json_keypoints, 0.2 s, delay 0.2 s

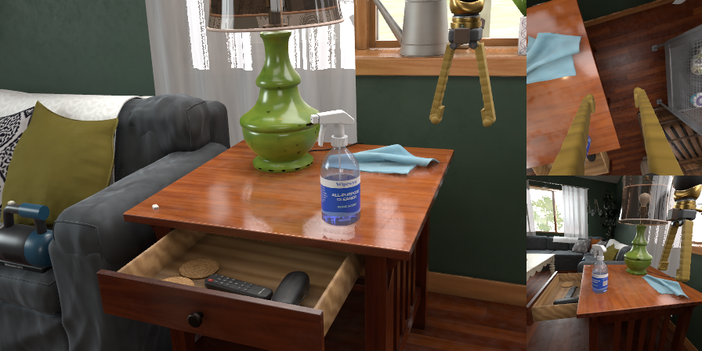R 802 415 828, -1 -1 -100, -11 -99 1, 102. Camera -645 274 1188, 85 41 -33, 41 -91 -7
{"arm": {"points": [803.6, 415.9, 948.3, 809.4, 475.8, 827.7, 795.4, 354.2, 828.8]}}

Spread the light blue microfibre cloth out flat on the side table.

{"arm": {"points": [882.8, 452.6, 909.8, 889.9, 483.5, 789.6, 874.9, 420.8, 789.9]}}
